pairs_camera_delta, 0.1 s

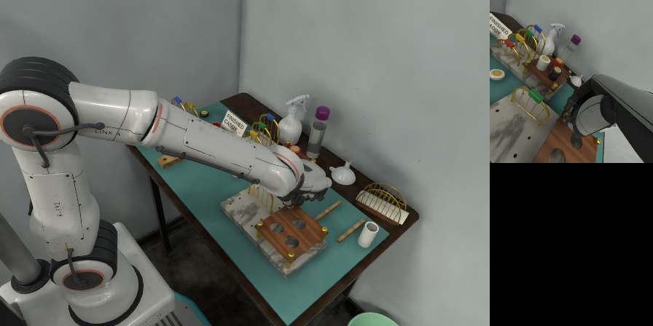R 137 107 917, 0 68 73, 66 -55 51, 5, tips 22 55 175, 33 84 178, 9 79 176, -14 61 80, -31 59 72. Base. Camera 808, 5 -73 -69

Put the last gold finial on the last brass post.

position x=+0 y=-1 z=-1 grip=-5 thumb thumb_x=+1 thumb_y=+2 thumb_z=-1 index index_x=+0 index_y=-2 index_z=-1 middle middle_x=+0 middle_y=+0 middle_z=-1 ring ring_x=+0 ring_y=+0 ring_z=+0 little little_x=+1 little_y=+0 little_z=+0 | base forward=+0 left=+0 turn_left=+0.0
